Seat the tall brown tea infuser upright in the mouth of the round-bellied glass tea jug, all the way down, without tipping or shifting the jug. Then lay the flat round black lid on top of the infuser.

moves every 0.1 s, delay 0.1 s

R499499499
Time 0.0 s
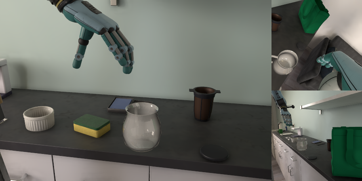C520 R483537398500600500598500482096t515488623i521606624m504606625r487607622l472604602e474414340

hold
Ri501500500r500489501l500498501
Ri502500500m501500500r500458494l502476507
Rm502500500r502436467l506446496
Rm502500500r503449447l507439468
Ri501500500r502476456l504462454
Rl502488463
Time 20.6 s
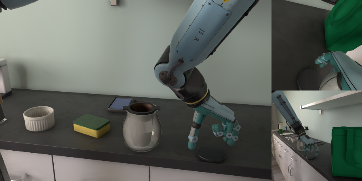C520 R549588404500600500596500527086t515496625i524597625m506597626r490541566l478539559e540469328

hold
R500505499i500499500m500499500
R500510499t500502500i499498500
R500514500501500499500t500506501i499496501m500497500r500500498l501500499
R500513500t500501500i500499500m500499500r500499500l501500500
R499511500t500502500i500498500m500498499
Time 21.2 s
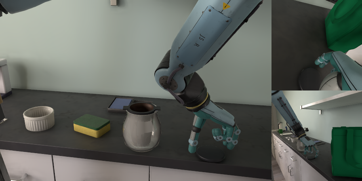C520 R549591404500600500596500527082t515498625i523595625m506596626r490541566l479539559e540472329

R499508499500500500500t500498499i500502499m500501499r500500501l500500501
Ri500502500m500501500
hold
hold
Rt500504500i500495500m500496500
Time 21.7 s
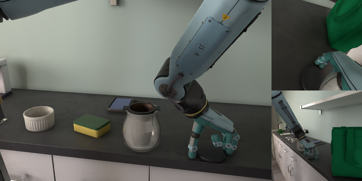C520 R549594404501600500596499527082t515498624i524596625m506595625r490540566l479539560e541474329

Rt500506500m500495500
Rm500495500
R499500500t500505500i500495500m500495500
Rt500505500i500495500m500495500
Rt500505500i500495500m500495500
Rt500505500i500495500m500495500
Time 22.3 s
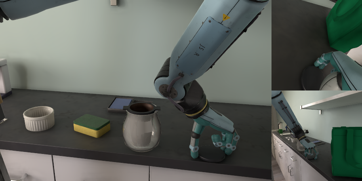C520 R549594404501600500596499527069t515504624i523588625m506590625r490540566l479539560e541474330

Rt500501500i501500500m500495500
hold
Rt500504500i500498500m500499500
Rt500509500i499496500m500497500r500500498l500500498
Rt501513500i499494500m500495500r500500497
Rt501514500i499494500l501500497
Ri500493500m500493500r500500497
Rr500500497l501501497
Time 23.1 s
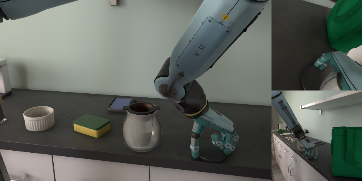C520 R549594404500600500596499527065t515507624i524587625m506587625r490540564l479539558e541474330

hold
Rr500500497l500500498
Ri499493500l500500498
Rr499500497l500500498
hold
R499497500r500501498l500501498
R498491502
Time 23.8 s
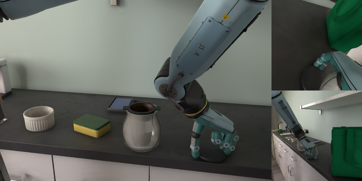C520 R549594404501600500596499527065t515507624i524587625m506587625r490540558l479540553e541474330

R498485505
R497482509r499501499l500501499e497491500
R496485509
R497491506
Rr500502499
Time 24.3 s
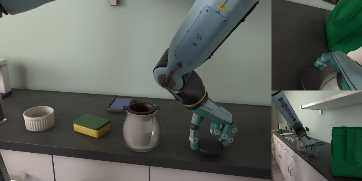C520 R548589406500600500596500527064t515507624i524587625m506587625r490542557l478542551e540471330

hold
hold
R494488500500498500500
R488476500500495501500
R479460500500492501500
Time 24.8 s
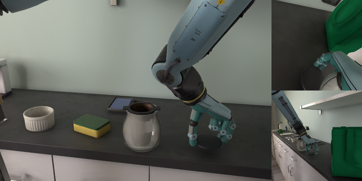C520 R547586407500600500596500528064t515507624i524587625m506587625r490543556l478542551e539470330

R473450500500489501500
R466445501500487500500e483454486
R461447503500486500500e481457488
R453457507500485499500e481465496
R446468512500484499500e481474505
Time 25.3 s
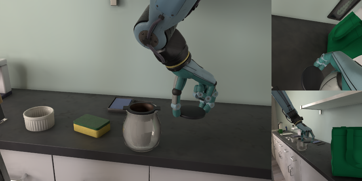C520 R534565408500600500589500545064t515507624i524587625m506587625r490543556l478542551e533452325

R440482515500483500500e484485513
R440491516499483500500e487494519
R449498514499485500500
R461500511500489500500
R477500506500493501500
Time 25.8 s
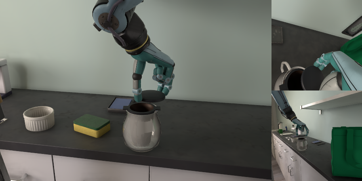C520 R509559414501600500576500565064t515507624i524587625m506587625r490543556l478542551e526445330

R489499503
Rt499513499i500493500
hold
hold
R499507500
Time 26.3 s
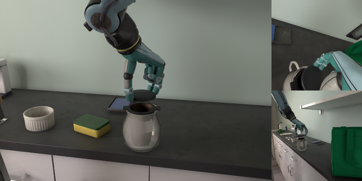C520 R505559415500600500573500569064t514507624i524586625m506587625r490543556l478542551e525445332

R499514501t502513500
R499518502
R499516502
R499512501
R499509500
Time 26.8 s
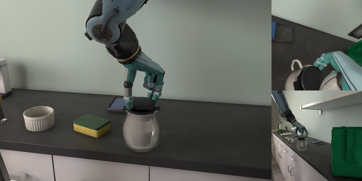C520 R505565416500600500573500569064t515507624i525586625m507587625r490543556l478542551e526450335

R499505499
hold
hold
hold
Rt500507500i500497500m500497500
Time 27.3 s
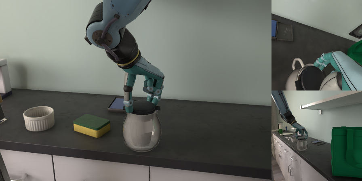C520 R505567416500600500573500569064t515507624i525586625m507587625r490543556l478542551e527452336

Rt500501500i500499500m500499500
R499498500t500499500i500501500m500501500
R499497500i500501500
Rt500499500i500502500m500502500
R500496500
R500491499t500496500i500505500m500505500
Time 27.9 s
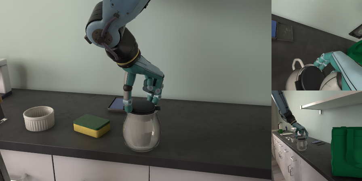C520 R505566416500600500573500569069t514504624i525588625m507588625r490543556l478542551e527451336

R499484498t500493500i500508500m500508500r500499502l500499501e497489492
R496476494t500490500i499510500m500510500r500498506l501498505e494482488
R493471489t501490500m500510500r500498504l500498504e491476484
R490469481i499506500r500498506l501498504e488471480
R487472476r500499505l501498503e488471478
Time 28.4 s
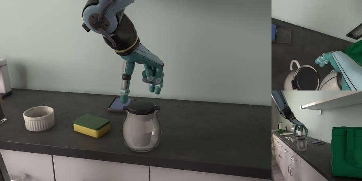C520 R504558413500600500573500569092t515492624i524600625m507601626r490541561l478540555e525445332

R488478477
R490484483l500500502
R494491490r500500501
Rr500500501
Rl500501501
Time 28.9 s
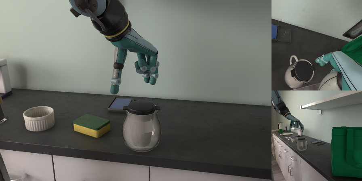C520 R500550406500600500573500568096t515491624i524602625m507602625r490540565l479538558e521435325

hold
hold
hold
hold
hold
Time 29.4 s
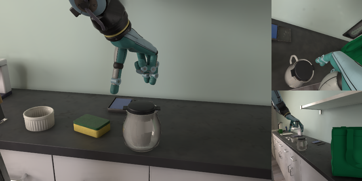C520 R500550405500600500573500569096t515491624i524602625m507602625r490540566l479539559e521435324

hold
hold
hold
hold
hold
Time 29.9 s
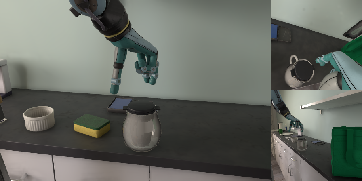C520 R500550405500600500573500569096t515491624i524602625m507602625r490540566l479539559e521435324

done
